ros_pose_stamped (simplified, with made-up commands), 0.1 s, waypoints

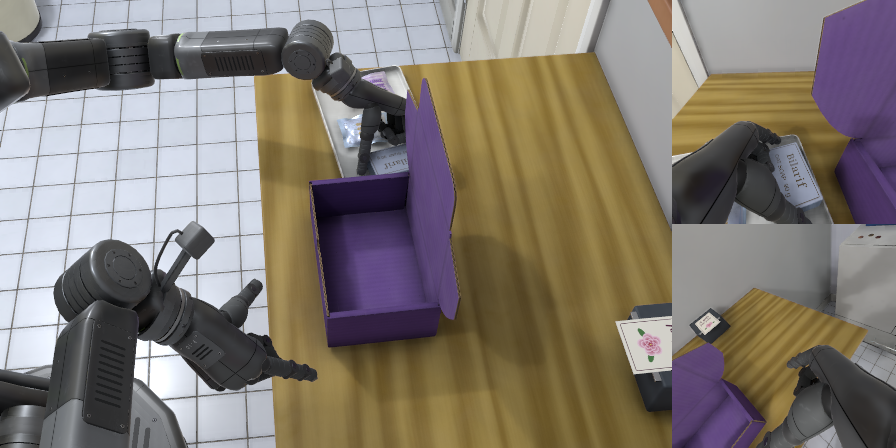R 473 -88 198, 50 57 -65, 51 -80 -31, 72, tips 15 -12 123, 16 105 124, 6 43 75, -10 40 66, -21 39 60. L 642 318 24, 17 -56 -81, -96 -28 0, 72, tips 15 12 123, 16 -105 124, 6 -43 75, -10 -40 66, -21 -39 60. Base. Camera 521 -550 1013, 2 60 -80, 100 -3 0
right_pose: {position: {x: 0.4727, y: -0.0876, z: 0.1983}, orientation: {x: -0.887, y: -0.196, z: -0.336, w: 0.247}}
right_gripper: {position: 0.0718}
right_thumb: {thumb_x: 0.0151, thumb_y: -0.0123, thumb_z: 0.1230}
right_index: {index_x: 0.0155, index_y: 0.1055, index_z: 0.1238}
right_middle: {middle_x: 0.0063, middle_y: 0.0435, middle_z: 0.0748}
right_ring: {ring_x: -0.0101, ring_y: 0.0398, ring_z: 0.0664}
right_little: {little_x: -0.0212, little_y: 0.0388, little_z: 0.0599}
left_pose: {position: {x: 0.6421, y: 0.3179, z: 0.0241}, orientation: {x: 0.762, y: -0.569, z: 0.248, w: 0.185}}
left_gripper: {position: 0.0716}
left_thumb: {thumb_x: 0.0151, thumb_y: 0.0122, thumb_z: 0.1230}
left_index: {index_x: 0.0155, index_y: -0.1055, index_z: 0.1238}
left_middle: {middle_x: 0.0063, middle_y: -0.0434, middle_z: 0.0748}
left_ring: {ring_x: -0.0101, ring_y: -0.0397, ring_z: 0.0661}
left_little: {little_x: -0.0211, little_y: -0.0387, little_z: 0.0598}
base: {forward: 0.0000, left: 0.0000, turn_left: 0.000}

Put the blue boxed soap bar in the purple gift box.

right_pose: {position: {x: 0.4724, y: -0.0874, z: 0.1984}, orientation: {x: -0.887, y: -0.196, z: -0.337, w: 0.247}}
right_gripper: {position: 0.0715}
right_thumb: {thumb_x: 0.0149, thumb_y: -0.0120, thumb_z: 0.1231}
right_index: {index_x: 0.0157, index_y: 0.1057, index_z: 0.1242}
right_middle: {middle_x: 0.0063, middle_y: 0.0435, middle_z: 0.0747}
right_ring: {ring_x: -0.0101, ring_y: 0.0396, ring_z: 0.0660}
right_little: {little_x: -0.0216, little_y: 0.0391, little_z: 0.0604}
left_pose: {position: {x: 0.6421, y: 0.3182, z: 0.0240}, orientation: {x: 0.762, y: -0.569, z: 0.247, w: 0.185}}
left_gripper: {position: 0.0541}
left_thumb: {thumb_x: 0.0152, thumb_y: -0.0011, thumb_z: 0.1241}
left_index: {index_x: 0.0155, index_y: -0.0921, index_z: 0.1249}
left_middle: {middle_x: 0.0063, middle_y: -0.0433, middle_z: 0.0747}
left_ring: {ring_x: -0.0102, ring_y: -0.0398, ring_z: 0.0660}
left_little: {little_x: -0.0214, little_y: -0.0380, little_z: 0.0605}
base: {forward: 0.0005, left: -0.0004, turn_left: 0.000}
